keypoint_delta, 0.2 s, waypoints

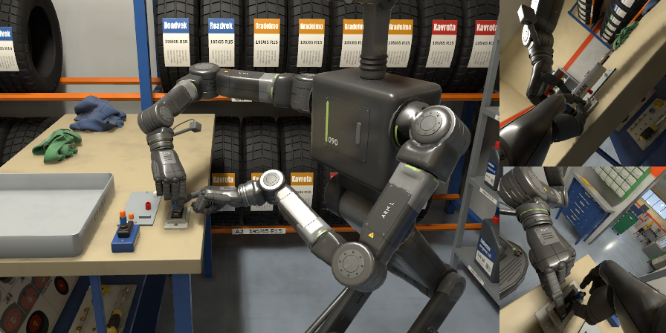R -181 525 1066, 0 100 0, 42 0 -91, 15, tips 15 26 124, 15 68 125, 7 44 74, -10 41 66, -22 39 60. L -131 582 1080, -59 80 -13, 81 57 -16, 0, tips 32 -78 95, 29 -110 122, 5 -40 64, -10 -38 59, -22 -37 55. Base. Camera 580, 0 37 93, 100 -1 0

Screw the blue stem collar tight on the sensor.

R498500499493500492507500512t501501500i500499500m500500500r500499500l500500500 L499510501506503496506504497t500500500i501521505m500500501r500499500l501500501 B501500500
